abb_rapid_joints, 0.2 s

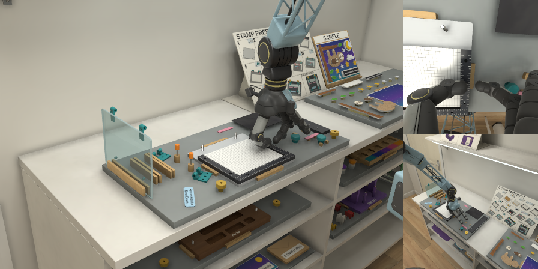R joints -35 42 -23 111 23 32 70, 656 162 886, 2 -6 -100, 29 -95 6, 15, tips 0 -19 152, 30 123 159, 0 19 160, -30 124 157. Torso joints 539. Base. Camera -283 802 1439, 83 -37 -43, -39 -92 3
MoveAbsJ [-34.9,41.7,-23.2,110.7,22.7,31.8,70.4], vmax, fine, tool0;
g_MoveTo 14.5;
Set_thumb [0.0,-18.8,152.3];
Set_index [30.3,122.8,158.7];
Set_middle [0.0,19.0,160.2];
Set_ring [-30.3,124.4,157.3];
Set_torso [539.2];
Set_base [0.0,0.0,0.0];

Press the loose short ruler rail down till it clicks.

MoveAbsJ [-35.1,42.7,-23.5,110.5,22.5,31.3,70.8], vmax, fine, tool0;
g_MoveTo 20.3;
Set_thumb [0.0,-24.8,163.3];
Set_index [30.3,125.3,156.3];
Set_middle [0.0,18.8,160.3];
Set_ring [-30.3,123.7,157.4];
Set_torso [538.2];
Set_base [0.1,0.0,0.0];
